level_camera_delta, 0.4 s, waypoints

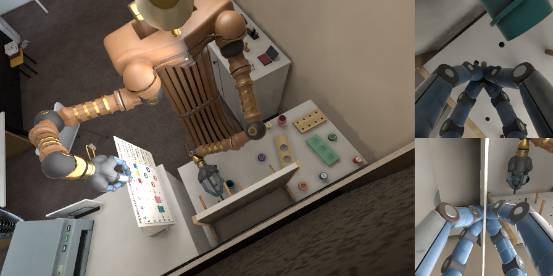R -473 790 209, 19 98 10, 93 -15 -33, 3, tips 0 -10 178, 12 0 178, 0 12 178, -11 0 178. L -143 1265 218, 50 22 -84, 84 13 53, 8, tips 0 13 178, 13 0 179, 0 -15 179, -14 0 179. Base. Camera 2141, -15 90 41, 99 17 0

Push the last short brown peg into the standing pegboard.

R500499500500499500497t499516490i483489489m491481488r520505487 L495514460481510482492t500497499i493499496m500507496r507499496 B500500500
